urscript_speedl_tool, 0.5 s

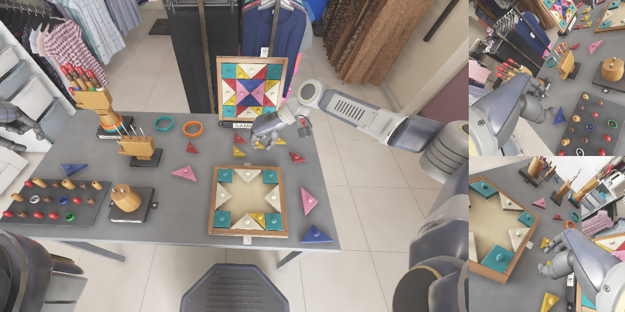R 93 544 422, 0 100 -1, -100 0 7, 14, tips 15 26 125, 15 68 126, 7 44 74, -10 40 66, -21 39 59. L -514 397 323, 0 100 0, -60 0 -80, 14, tips 15 -27 124, 15 -68 125, 7 -44 74, -10 -40 66, -21 -39 59. Base. Head 2 55. Camera 618, 0 82 57, 100 0 0

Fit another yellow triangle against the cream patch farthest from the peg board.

speedl(in_tool([-0.109, 0.026, 0.047, 0.00, 0.00, 0.15]), a=5) # right
rq_move(218) # right
set_thumb([0.000, 0.000, 0.000]) # right
set_index([0.000, 0.000, 0.000]) # right
set_middle([0.000, 0.000, 0.000]) # right
set_ring([0.000, 0.000, 0.000]) # right
set_little([0.000, 0.000, 0.000]) # right
speedl(in_tool([-0.001, 0.000, 0.000, 0.00, 0.00, 0.00]), a=5) # left
rq_move(217) # left
set_thumb([0.000, 0.000, 0.000]) # left
set_index([0.000, 0.000, 0.000]) # left
set_middle([0.000, 0.000, 0.000]) # left
set_ring([0.000, 0.000, 0.000]) # left
set_little([0.000, 0.000, 0.000]) # left
set_base([0.000, 0.000, 0.000])
set_head([0.00, 0.00])
